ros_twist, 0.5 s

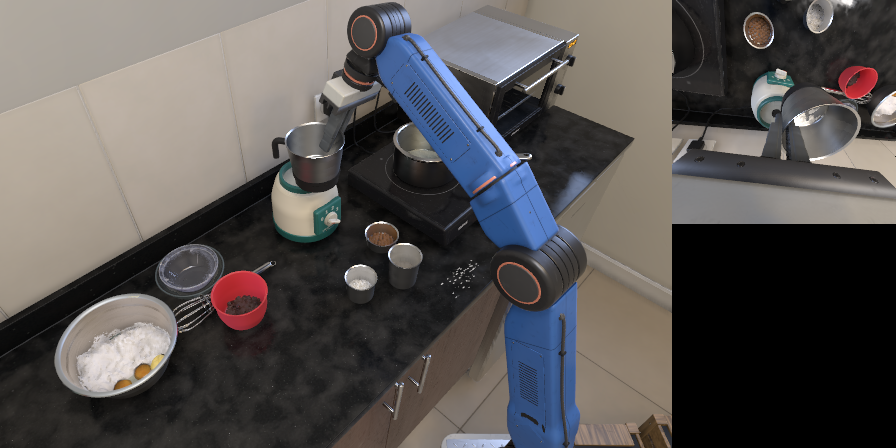R 751 -526 284, 34 -7 -94, 63 76 17, 8. Camera 725 335 907, 1 -70 -71, -100 -1 0

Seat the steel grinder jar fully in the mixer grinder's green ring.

twist: {linear: {x: 0.055, y: -0.138, z: -0.035}, angular: {x: 0.01, y: -0.02, z: -0.07}}
gripper: {position: 0.000}
